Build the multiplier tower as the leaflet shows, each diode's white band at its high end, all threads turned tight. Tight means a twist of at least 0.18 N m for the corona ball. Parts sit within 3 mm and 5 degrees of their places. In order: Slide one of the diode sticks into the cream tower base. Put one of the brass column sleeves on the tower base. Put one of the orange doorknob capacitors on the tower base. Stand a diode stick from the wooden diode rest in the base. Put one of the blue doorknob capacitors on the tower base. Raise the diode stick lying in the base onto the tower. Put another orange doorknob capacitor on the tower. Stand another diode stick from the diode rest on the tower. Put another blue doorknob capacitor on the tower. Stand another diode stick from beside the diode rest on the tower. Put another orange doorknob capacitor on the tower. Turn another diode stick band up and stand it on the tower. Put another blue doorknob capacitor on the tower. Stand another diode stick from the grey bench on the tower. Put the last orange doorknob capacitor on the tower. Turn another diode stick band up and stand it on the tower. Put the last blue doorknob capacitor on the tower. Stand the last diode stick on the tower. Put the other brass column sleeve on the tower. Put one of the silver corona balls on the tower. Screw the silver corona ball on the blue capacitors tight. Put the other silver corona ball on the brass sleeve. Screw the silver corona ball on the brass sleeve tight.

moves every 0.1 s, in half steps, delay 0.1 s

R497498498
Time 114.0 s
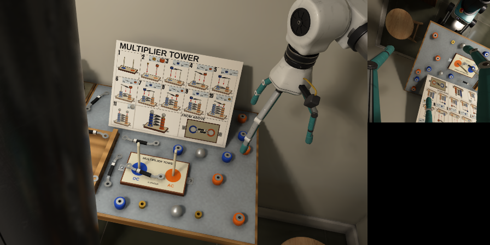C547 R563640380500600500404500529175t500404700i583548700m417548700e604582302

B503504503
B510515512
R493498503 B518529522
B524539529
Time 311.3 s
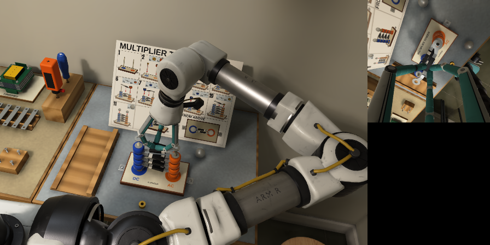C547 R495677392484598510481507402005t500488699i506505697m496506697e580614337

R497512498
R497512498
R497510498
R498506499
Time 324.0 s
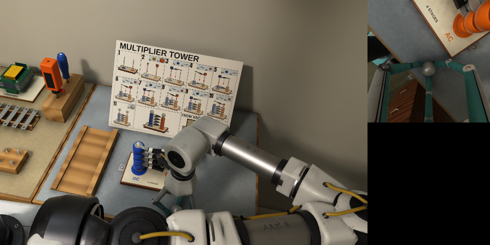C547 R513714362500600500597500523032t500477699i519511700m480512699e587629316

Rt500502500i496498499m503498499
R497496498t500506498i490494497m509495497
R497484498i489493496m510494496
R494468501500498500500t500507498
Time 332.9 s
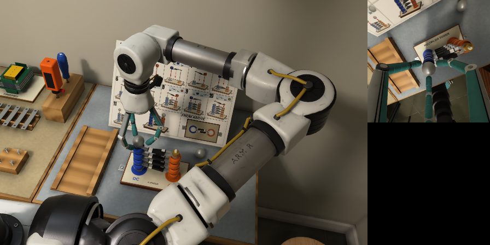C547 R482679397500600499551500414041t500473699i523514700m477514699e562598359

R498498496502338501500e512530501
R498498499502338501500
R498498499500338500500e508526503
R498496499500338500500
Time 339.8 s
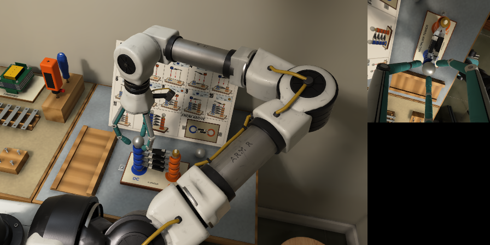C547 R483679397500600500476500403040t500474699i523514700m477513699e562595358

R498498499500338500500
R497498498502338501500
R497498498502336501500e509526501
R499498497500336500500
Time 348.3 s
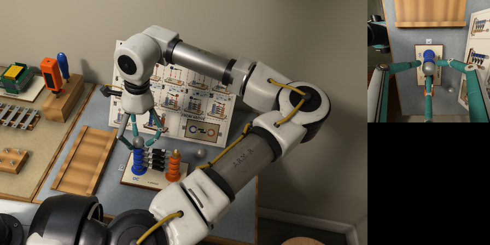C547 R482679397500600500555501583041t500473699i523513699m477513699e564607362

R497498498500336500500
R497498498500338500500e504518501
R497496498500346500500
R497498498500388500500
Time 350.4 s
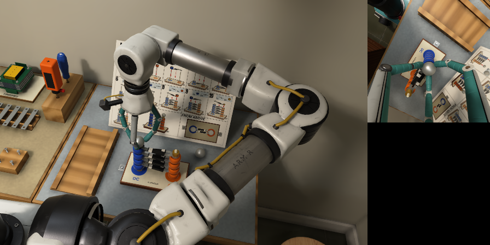C547 R482680397500600499520501598029t500480698i518510699m482511699e564609362

R497498498500660500500e503480488
R498498496500660500500
R498496499500660500500
R498496499501662498500e501482491
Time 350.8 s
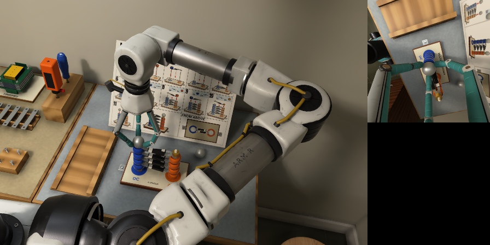C547 R482680397499600500589501546029t500480698i518510699m482511699e564606361

R499496497498662499500i486495496m511492496
R498498496498662499500e500478490
R498498496500662500500
R498498496501660498500e498474489
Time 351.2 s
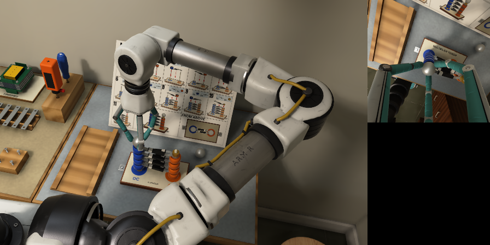C547 R482680397499600499592500460029t500479698i518510699m482510699e563603361

R498496496501660498500
R498498496500660500500
R497498498500662500500e498474489
R497498498500662500500
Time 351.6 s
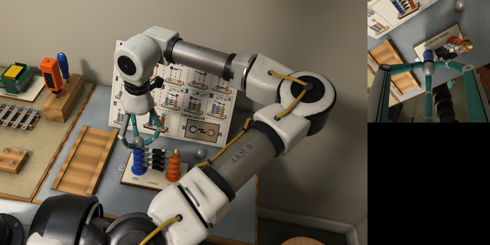C547 R483680397500600500527500404029t500479698i518510699m481510699e563599359

R497496498500662500500
R497498498500660500500e495474489
R497498498500660500500
R497498498498660499500
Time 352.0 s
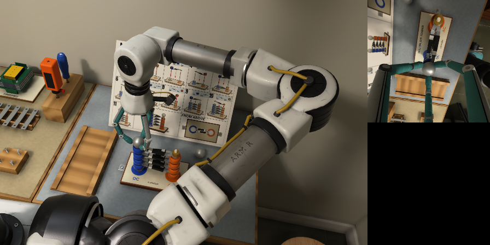C547 R483680397500600500443500418029t500479698i518510699m481510699e562595358

R497498498498662499500e494474491
R498496499500662500500
R497496498500654500500e492470487
R497498498500612500500t500509498i488493496m512493496
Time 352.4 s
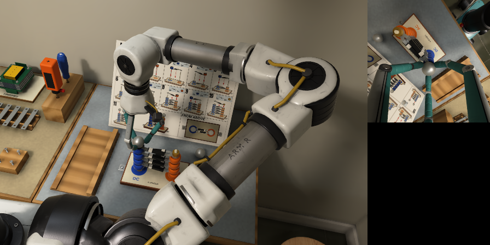C547 R482680396500600500400500493029t500479698i517510699m481510699e560590357

R498498499500564500500
hold
hold
hold
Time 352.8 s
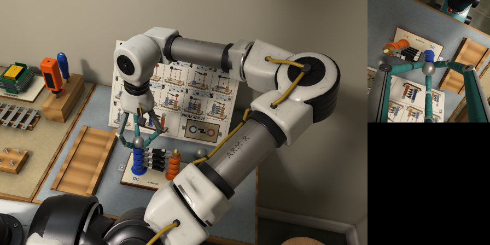C547 R482680397500600500405500530029t500479699i518510699m481510699e559587356

hold
R497498498500508500500t500507498i491495497m509494497
R497498498500516500500t500502499i497498499m503498499
R497498498500518500500t500499500i501500500m499500500
R498496499500508500500t500499500i501501500m499501500
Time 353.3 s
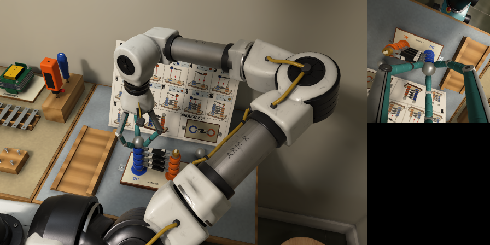C547 R482680397500600500406500534029t500479699i518510699m481511699e559586356

R498496499500462500500t500498500i501501500m498501500
R498498499500412500500t500498500i502502500m498501500
R497498498500374500500t500498500e514528505
R498500499500356500500t500498500i503502500m499501500
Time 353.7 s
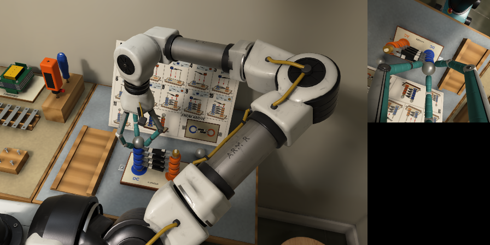C547 R482680397500600500402500520035t500476699i520511699m479512699e559588356

R497498498500350500500m499501500
R498498496500348500500t500498500e514532505
R498498499502348501500t500499501
R498498499503346499500
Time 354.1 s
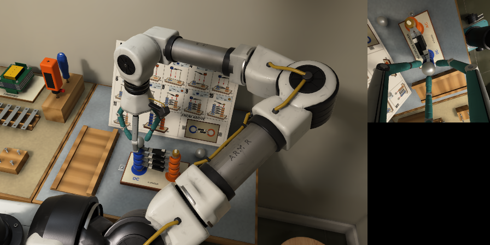C547 R482680396500600499417499444039t500474699i523513699m478513699e561592358

R498498499502346501500e512532503
R497498498500346500500
R497498498500346500500m499500501e509526504
R497498498500346500500
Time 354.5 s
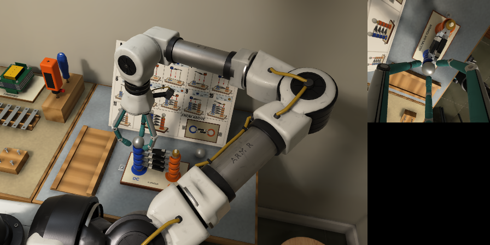C547 R482680397499600500488500401040t500473700i523513699m477513699e562597359

R498498499502346501500
R498498499502346501500e509526501
R498498499502346501500
R498496499500346500500
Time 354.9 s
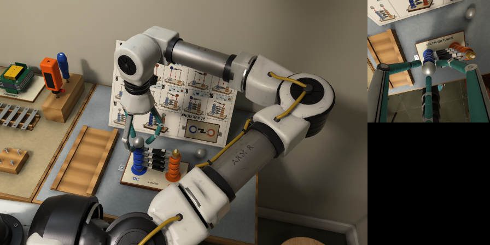C547 R482680397499600499566500425041t500473700i523513699m476513700e563601360

R497498498500346500500e508524503
R498498499500346500500
R497498498502346501500e507522500
R497498498502346501500
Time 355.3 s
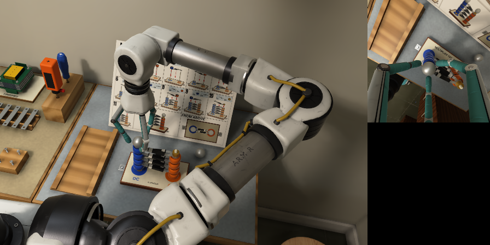C547 R482680397500600499600500501041t500473700i523513699m476513700e563604361

R498498496500346500500e510518500
R499498497500354500500
R498498499500394500500
R497498498500440500500
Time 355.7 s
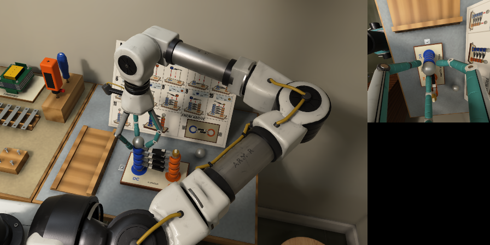C547 R482680396500600499566501575041t500473700i523513699m476513700e564607362

hold
hold
hold
hold
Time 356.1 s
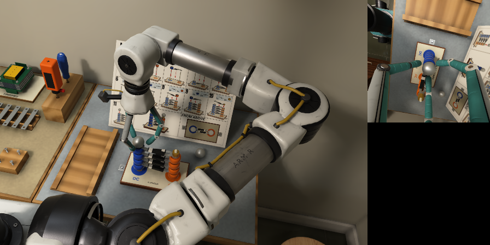C547 R482680396500600499544501590041t500473700i523513699m476513700e564608362

R498498499500496500500t500503500i498499500m503498500
R498498499500494500500t500505500i496498500m505497500
R498496499500494500500t500505500m505497500
R498496499501502498500t500504500i496498501m504498500
